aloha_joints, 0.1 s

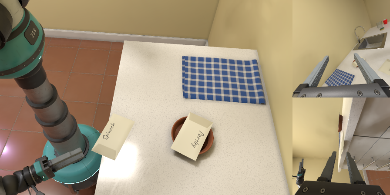R joints -42 54 -28 90 -154 -58 91, 204 -227 12, 83 56 -5, -4 -2 -100, 31. L joints -24 49 46 141 109 -46 130, 343 200 394, 71 -70 -7, -67 -63 -40, 80. Torso joints 390. Camera 448 -529 829, -4 56 -83, 100 9 1
[-0.423, 0.863, 0.811, 2.454, 1.900, -0.809, 2.271, 1.00, -0.730, 0.936, -0.481, 1.572, -2.687, -1.005, 1.582, 0.39, 0.390]

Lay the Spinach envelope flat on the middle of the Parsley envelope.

[-0.423, 0.864, 0.812, 2.454, 1.900, -0.809, 2.273, 1.00, -0.608, 0.914, -0.584, 1.501, -2.685, -1.050, 1.575, 0.39, 0.389]
